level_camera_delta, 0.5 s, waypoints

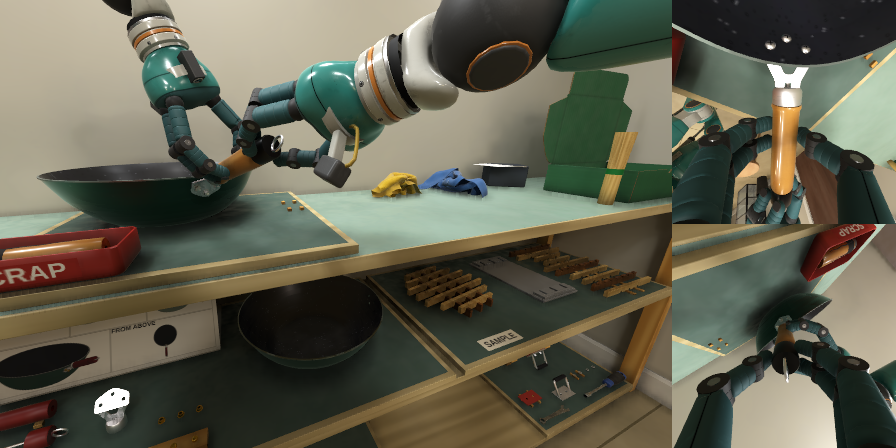R -78 10 331, -75 33 57, -65 -55 -53, 22, tips 0 -20 146, 12 19 147, -12 20 148. L -151 35 385, 40 91 1, 53 -24 81, 21, tips 0 20 145, 12 -18 146, -12 -18 146. Base. Camera 942, 0 30 95, 100 0 0

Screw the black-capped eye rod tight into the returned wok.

R498502500414537565481t500525488i500482493m500480492 L500500500500500500485t500464479i500529486m500531484 B501500500
